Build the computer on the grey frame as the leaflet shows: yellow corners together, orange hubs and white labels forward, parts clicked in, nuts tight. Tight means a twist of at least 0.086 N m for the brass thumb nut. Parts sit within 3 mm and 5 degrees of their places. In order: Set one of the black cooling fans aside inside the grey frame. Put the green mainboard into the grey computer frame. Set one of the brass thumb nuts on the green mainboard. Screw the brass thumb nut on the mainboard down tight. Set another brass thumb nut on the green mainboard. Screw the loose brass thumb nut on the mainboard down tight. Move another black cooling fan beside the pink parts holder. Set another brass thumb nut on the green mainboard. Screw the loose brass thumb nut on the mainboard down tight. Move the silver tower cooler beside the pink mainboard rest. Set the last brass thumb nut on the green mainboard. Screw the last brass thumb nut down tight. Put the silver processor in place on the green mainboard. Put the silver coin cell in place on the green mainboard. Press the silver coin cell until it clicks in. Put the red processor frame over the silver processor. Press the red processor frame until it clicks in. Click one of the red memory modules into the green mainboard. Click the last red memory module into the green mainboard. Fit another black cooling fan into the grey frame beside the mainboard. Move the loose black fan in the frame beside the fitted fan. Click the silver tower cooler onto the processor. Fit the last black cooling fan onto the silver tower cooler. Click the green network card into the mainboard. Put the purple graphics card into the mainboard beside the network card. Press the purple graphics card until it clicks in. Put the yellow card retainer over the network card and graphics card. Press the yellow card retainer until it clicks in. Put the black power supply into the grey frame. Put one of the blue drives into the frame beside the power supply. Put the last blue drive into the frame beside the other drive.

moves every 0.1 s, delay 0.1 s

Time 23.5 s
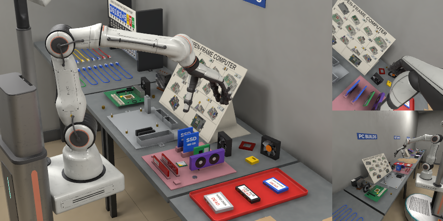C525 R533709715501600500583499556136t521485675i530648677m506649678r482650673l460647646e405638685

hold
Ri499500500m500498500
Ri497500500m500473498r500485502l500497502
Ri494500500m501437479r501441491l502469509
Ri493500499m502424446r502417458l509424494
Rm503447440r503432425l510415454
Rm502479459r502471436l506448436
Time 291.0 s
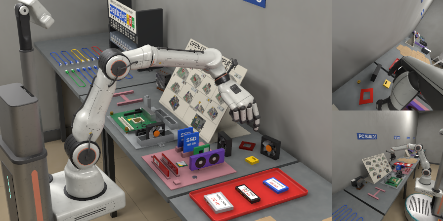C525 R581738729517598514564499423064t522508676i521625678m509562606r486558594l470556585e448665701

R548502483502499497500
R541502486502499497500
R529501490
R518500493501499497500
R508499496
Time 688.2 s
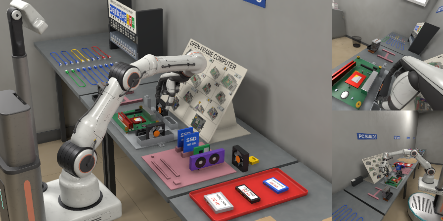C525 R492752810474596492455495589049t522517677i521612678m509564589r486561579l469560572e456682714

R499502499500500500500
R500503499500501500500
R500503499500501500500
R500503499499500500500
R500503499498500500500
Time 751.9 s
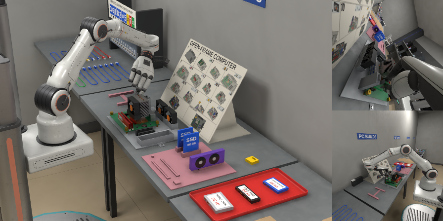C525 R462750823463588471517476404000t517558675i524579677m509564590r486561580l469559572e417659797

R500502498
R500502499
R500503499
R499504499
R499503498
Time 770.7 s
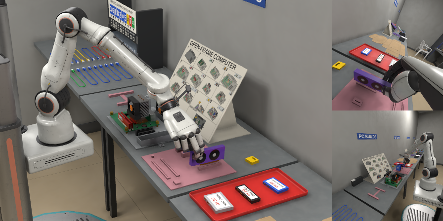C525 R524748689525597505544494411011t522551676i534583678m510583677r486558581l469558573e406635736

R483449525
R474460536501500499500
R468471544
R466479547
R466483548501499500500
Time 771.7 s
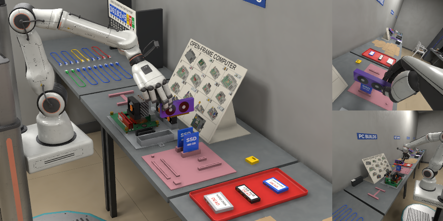C525 R492717732529596505543492410011t522551676i534583678m510583677r486560579l469559572e358632741

R465487550
R465491550502499500500
R465495550
R465498549
R465500550502499501500
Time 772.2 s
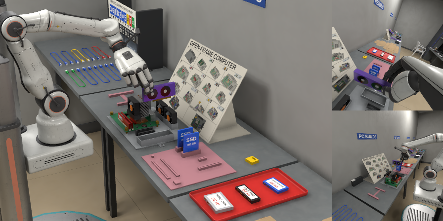C525 R473711759531595506543491410011t522551676i534583678m510583677r486560579l469559572e350636727

R465501550502499500500
R465502551
R466502549
R466502550502499501500
R466505549502499500500
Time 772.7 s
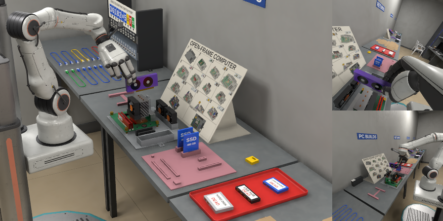C525 R453712786532594507543492410011t522551676i534583678m510583677r486560579l469559572e364634721

R469518544
R474532537
R483546525502499500500
R492555512
R497553503
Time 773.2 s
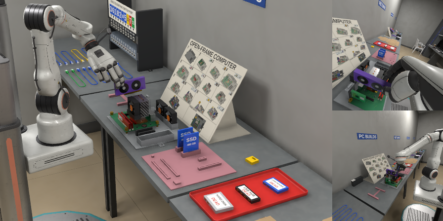C525 R440729806534594507543491410011t521550676i534583678m510583677r486560579l469559572e376630736

R499543499
R500531498
R501519499
R500509499
R500502499t506541482m497479490r499501500
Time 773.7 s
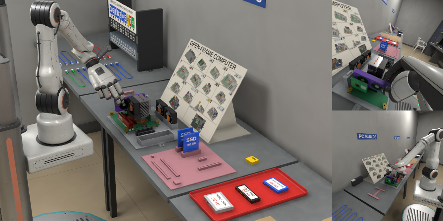C525 R439747807533594508544493410011t521550676i534583678m510583677r486560579l469559572e379630748

hold
hold
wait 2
R501499499
R501499498
Rt506542481m500481490
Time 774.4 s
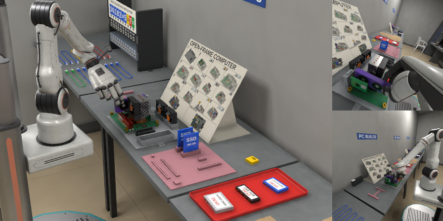C525 R439748806533594509544493411011t521550676i533583678m507582677r485561579l469559572e379630748

hold
hold
hold
R500501500501499499500
R500502500501498499500
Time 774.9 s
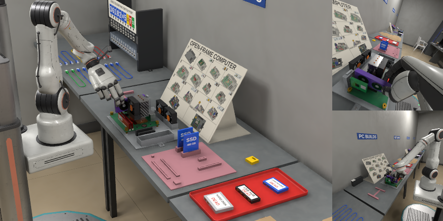C525 R439748806533594509544493411011t522550676i533583678m508582677r485561579l469559572e379630748

R500502499
R500502499501499500500
R500503499
R500502499
R500502499
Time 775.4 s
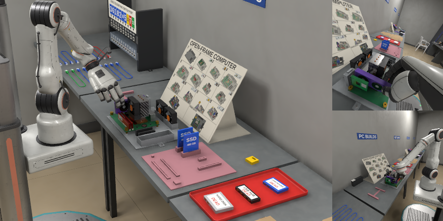C525 R439750806533594511546494411011t522550676i533583678m508582677r485561579l469559572e379630748

R500502499
R500502499
R500502499
R500502499
R500502499
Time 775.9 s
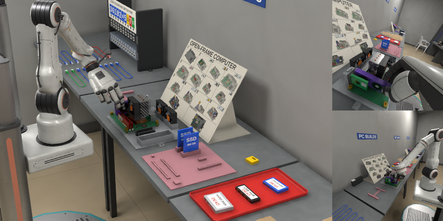C525 R439752806533594511546494411011t522550676i533583678m508582677r485561579l469559572e379630749

R500502499
R500502499
R500502499t505541481m500481491
R500502500
hold
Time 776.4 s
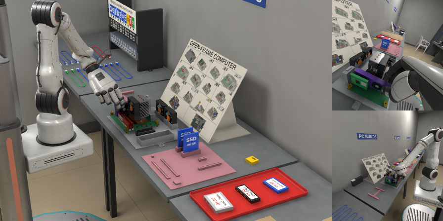C525 R439753806533594511546494411011t522550676i534583678m510582677r485561579l469559572e379630750

R501499499
hold
hold
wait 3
R501500500t503532488i497484494m498486494
Rt501511497i499495498m499495498
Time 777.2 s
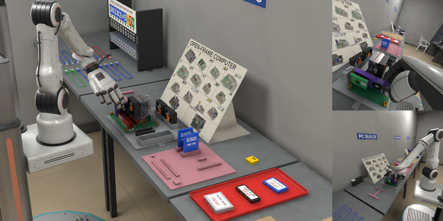C525 R439753806533594511546494411011t522550676i534583678m510582677r485561579l469559572e379630750

Rt500499500i500501500m500501500
Rt500499500i500501500
Rt500499500i500502500m501502500
Rt500499500i500502500m500502500
Rt500496499i500505500m500505500r500499502l500499502
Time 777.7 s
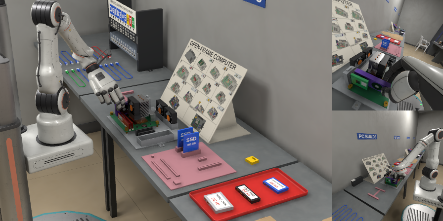C525 R439753806533594511546494411016t522547677i534585678m510584677r485561579l469559572e379630750

Rt500495499m499504500r501496505
Rt500497500i500502500r500498508l501497507
Rr500499506l501499504
Rm499500501r500500504l501498507
Rt500501500r500500503l501499506
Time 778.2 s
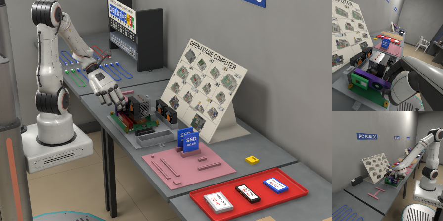C525 R439753806533594511546494411025t522543676i534589678m510589677r486558587l469557578e379630750

Rr500500503
Rr500500503
Rr500500503l501500501
R500497499r500500503
R500488499l500500501
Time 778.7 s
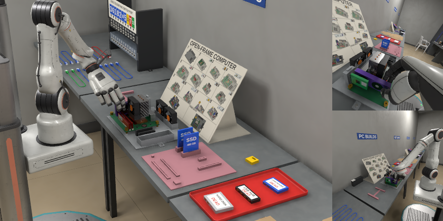C525 R439753806533594511546494411024t522544676i534589678m509589678r486557592l470555584e379630750

R500478500
R501469500
R501466499
R501472499499500500500
R500481499
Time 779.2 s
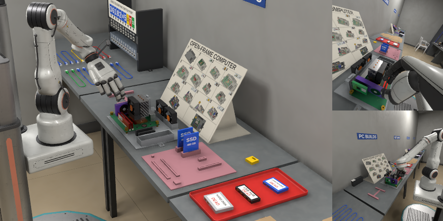C525 R439738806533594511546494412024t522544676i534589678m509589678r486557594l469556585e377630741

R501491500
hold
hold
hold
hold
R500500499t499494502i499509503m500495496
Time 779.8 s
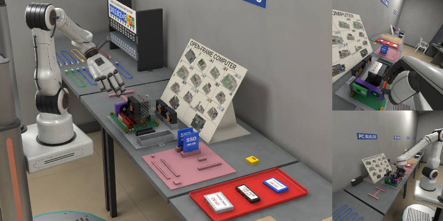C525 R440735806533594510546494412024t522544676i534589678m509589678r486557594l469556585e376630739

Rt499476504i497528505m498480479
Rt500459502i496545501m499471453
Rt501455498i492545496m501484444
Rt500465495i492530494m502495455
Ri493513496m501501477
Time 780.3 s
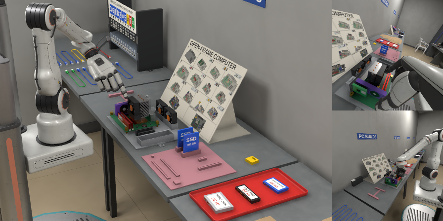C525 R440735806533594510546493412083t522497678i527641679m508562621r486557594l469556585e376630739

Rt500492498m500500491
Rm500500497
hold
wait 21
R500488499
R500476499
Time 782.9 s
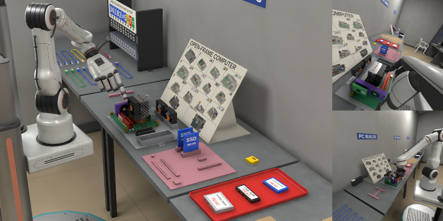C525 R440735806533594510546494412099t522484675i522648676m509562606r486557594l469556585e376630739

R502468500499497501500
R505467502497493502500
R509478503494487505500
R513494505492482507500
R515506506491479507500
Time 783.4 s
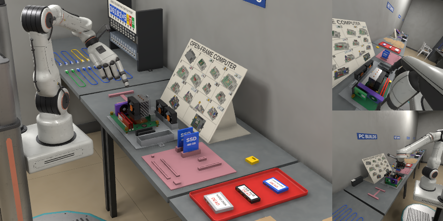C525 R441721807528596509556492418099t522484675i522648676m509562606r486557594l469556585e374631731

R515511506491479507500
R514512506491479507500
R514512506491479507500
R513513506491479507500
R514514507491478507500
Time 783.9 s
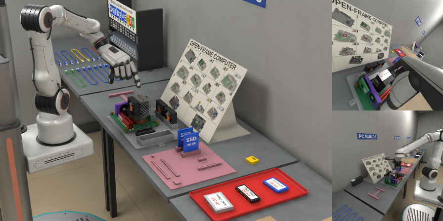C525 R448726810511599499585490448099t522484675i522648676m509562606r486557594l469556585e374631734

R514513507491478508500
R513514506491479507500
R512519506492481506500
R510524505494484505500t500503501i499491502
R506522503497490503500t500505501i500489502
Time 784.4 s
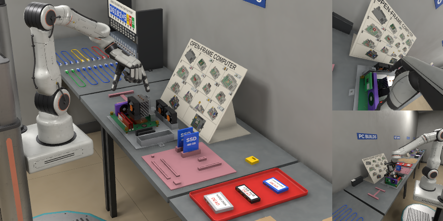C525 R455735813500598482599497486099t522484675i522648676m509562606r486557594l469556585e376630741

R502517500i500491501
R499509499t500505501i500495500
Rt500506500i500495500
Ri500495500
Rt500504500i500495500
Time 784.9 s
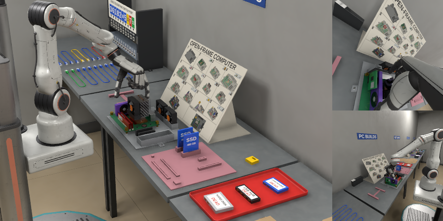C525 R456742814499598479600500495084t522492677i522634678m509562606r486557594l469556585e378630745

Rt499505500i499495500
Rt499505500i499495500
Rt500505500i500495500
Rt500504500i500495500
Rt500505500i500495500
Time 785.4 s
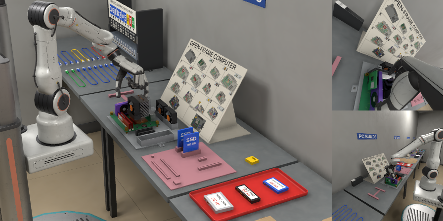C525 R456742814499598479600499495072t521501677i521626678m509562606r486557594l469556585e378630744

Rt500504500i500495500
Rt500504500i500495500
Rt500505500i500495500
Ri500495500
Rt500505500i500495500
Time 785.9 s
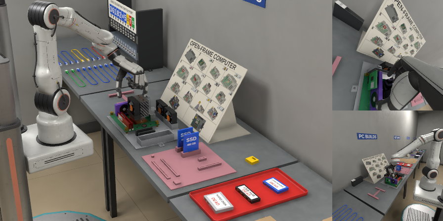C525 R456742814499598479600499495061t521507677i521618678m509562606r486557594l469556585e378630744

Rt500505500i500495500
Rt500505500i500495500
Rt500505500i500495500
Rt500505500i500495500
Rt500505500i500495500
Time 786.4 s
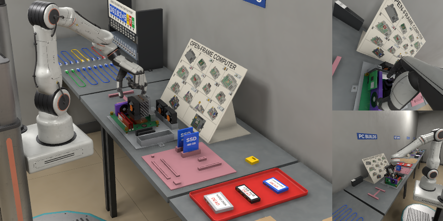C525 R456742814499598479600499495050t521515677i521610678m509562606r486557594l469556585e378630744

Rt500505500i500495500
Rt500505500i500495500
Rt500505500i500495500
Rt500505500i500495500
Rt500505500i500495500
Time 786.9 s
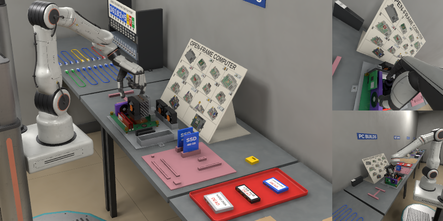C525 R456742814499598479600499495038t521522677i521603678m509562605r486557594l469556585e378630744

Rt500506500i500495500
Rt500505500i500494500
Rt500505500i500494500
Rt500505500i500494500
Rt500505500i500494500
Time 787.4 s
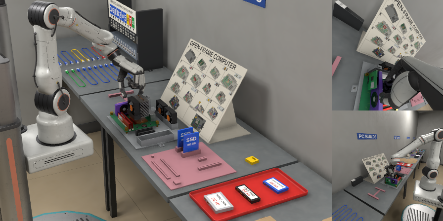C525 R456742814499598479600499495026t521530677i522594678m509562605r486557594l469556585e378630744

Rt500505500i500494500
Rt500505500i500494500
Rt500505500i500494500
Rt500505500i501494500
R501502500t500506500i501493500
